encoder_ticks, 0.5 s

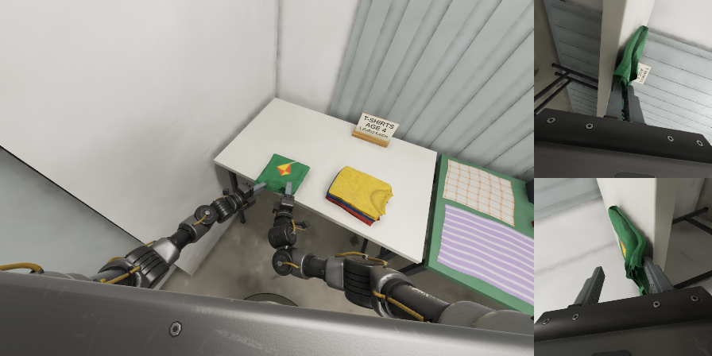R joints 27 -2 -93 55 71 -34 -46, 574 -27 51, 98 -5 -20, -20 9 -98, 62. L joints 17 13 -34 63 -14 12 -71, 605 77 24, 73 -65 -21, 20 -9 98, 6. Torso joints 845. Base. Head 6 54. Camera 123 8 752, 59 6 -81, 10 -99 0
2351,2031,994,2679,2857,1657,1528,62,2236,2200,1657,2767,1890,2180,1237,6,845,0,0,2048,2116,2662

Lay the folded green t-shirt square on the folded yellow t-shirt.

2338,1996,988,2595,2863,1698,1554,62,2226,2201,1657,2741,1901,2241,1221,4,845,0,0,2048,2115,2662
